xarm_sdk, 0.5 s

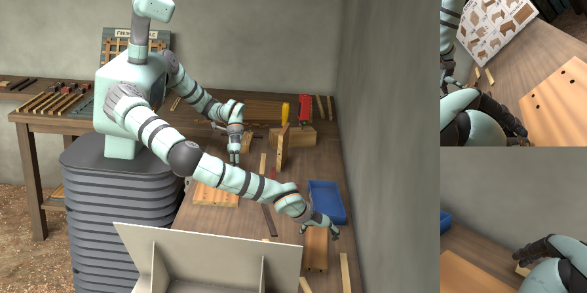R 662 -314 65, 2 42 -91, 100 -4 0, 81, tips 13 -7 104, 18 87 105, 3 87 105. L 369 24 88, 1 -6 -100, -25 97 -6, 0, tips 13 -34 104, 18 -45 105, 3 -45 106. Base. Camera 549 -1581 893, -13 90 -41, 99 15 2
right.set_servo_cartesian([661.8, -314.5, 64.6, 179.9, -25.1, 87.6])
right.set_gripper_position(850)
right.move_thumb(12.6, -7.4, 104.2)
right.move_index(17.7, 86.8, 105.1)
right.move_middle(3.4, 86.5, 105.4)
left.set_servo_cartesian([369.3, 24.3, 88.1, -176.5, -0.1, -165.3])
left.set_gripper_position(0)
left.move_thumb(13.3, -33.9, 104.1)
left.move_index(17.6, -44.7, 104.8)
left.move_middle(3.0, -45.1, 105.7)
base.move(0.0, 0.0, 0.0)

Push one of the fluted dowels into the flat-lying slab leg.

right.set_servo_cartesian([661.9, -314.4, 64.5, 179.8, -25.1, 87.7])
right.move_thumb(12.7, -7.5, 104.1)
right.move_index(17.7, 86.9, 105.1)
right.move_middle(3.4, 85.8, 104.8)
left.set_servo_cartesian([364.8, -84.0, 73.1, -175.4, 0.1, -169.4])
left.move_thumb(13.2, -39.2, 102.3)
left.move_index(17.2, -41.9, 103.8)
left.move_middle(3.4, -42.6, 104.2)
